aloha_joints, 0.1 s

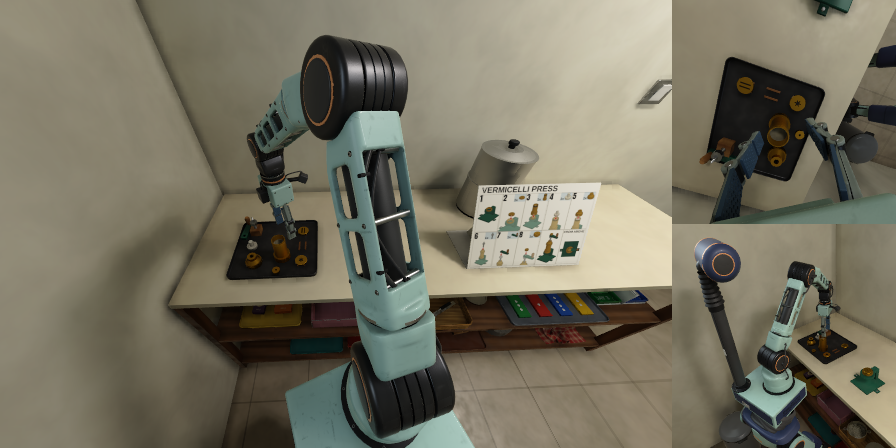R joints 7 31 19 96 -12 55 -88, 539 66 972, 0 -1 -100, -97 -25 0, 75. Torso joints 359. Base. Head -22 45. Camera -4 105 1498, 66 -27 -71, -38 -93 0
[0.118, 0.542, 0.336, 1.673, -0.216, 0.961, -1.528, 0.54, 0.359, 0.000, 0.000, 0.000, -0.385, 0.784]

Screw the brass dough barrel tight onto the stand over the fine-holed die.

[0.074, 0.606, 0.347, 1.644, -0.247, 0.925, -1.536, 0.54, 0.359, 0.000, 0.000, 0.000, -0.384, 0.783]
